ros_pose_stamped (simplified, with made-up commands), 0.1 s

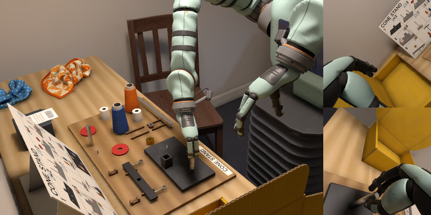R 503 24 106, 1 1 -100, 42 91 1, 13, tips 13 27 104, 21 54 106, 5 52 105. L 499 269 359, 0 0 -100, -100 0 0, 81, tips 13 10 103, 18 -89 104, 3 -90 105. Base. Camera 892 671 747, -36 -76 -54, -88 46 -6
right_pose: {position: {x: 0.5035, y: 0.0241, z: 0.1063}, orientation: {x: 0.214, y: 0.977, z: 0.005, w: 0.004}}
right_gripper: {position: 0.0127}
right_thumb: {thumb_x: 0.0132, thumb_y: 0.0274, thumb_z: 0.1043}
right_index: {index_x: 0.0210, index_y: 0.0538, index_z: 0.1055}
right_middle: {middle_x: 0.0049, middle_y: 0.0516, middle_z: 0.1048}
left_pose: {position: {x: 0.4995, y: 0.2691, z: 0.3595}, orientation: {x: 0.708, y: -0.707, z: -0.001, w: 0.000}}
left_gripper: {position: 0.0806}
left_thumb: {thumb_x: 0.0127, thumb_y: 0.0103, thumb_z: 0.1033}
left_index: {index_x: 0.0178, index_y: -0.0890, index_z: 0.1043}
left_middle: {middle_x: 0.0034, middle_y: -0.0895, middle_z: 0.1052}
base: {forward: 0.0000, left: 0.0000, turn_left: 0.000}

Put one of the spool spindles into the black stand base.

right_pose: {position: {x: 0.5030, y: 0.0260, z: 0.1079}, orientation: {x: 0.033, y: 0.999, z: 0.005, w: 0.002}}
right_gripper: {position: 0.0113}
right_thumb: {thumb_x: 0.0129, thumb_y: 0.0286, thumb_z: 0.1036}
right_index: {index_x: 0.0209, index_y: 0.0537, index_z: 0.1055}
right_middle: {middle_x: 0.0049, middle_y: 0.0514, middle_z: 0.1047}
left_pose: {position: {x: 0.4994, y: 0.2703, z: 0.3593}, orientation: {x: 0.707, y: -0.707, z: 0.000, w: 0.001}}
base: {forward: 0.0000, left: 0.0001, turn_left: 0.000}
